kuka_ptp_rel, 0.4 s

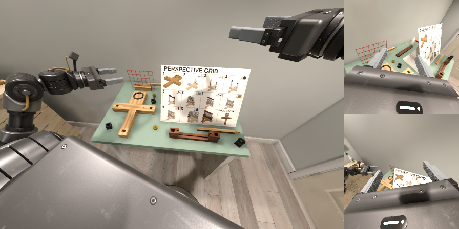R joints 97 30 -47 130 -65 -25 -50, 487 -3 1247, 56 81 -14, 82 -56 4, 110. L joints -16 56 57 128 -62 8 -101, 445 464 1028, 86 -46 -22, -48 -88 -4, 77. Torso joints 630. Base. Head 25 50. Camera 119 32 1321, 58 27 -77, 42 -91 0

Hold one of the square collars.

R: PTP_REL {A1 0.05, A2 0.01, A3 0.00, A4 0.08, A5 -0.03, A6 -0.01, A7 0.11}
L: PTP_REL {A1 5.73, A2 5.06, A3 -20.39, A4 -4.66, A5 3.73, A6 -6.10, A7 -5.15}
L: GRIP(41.4)
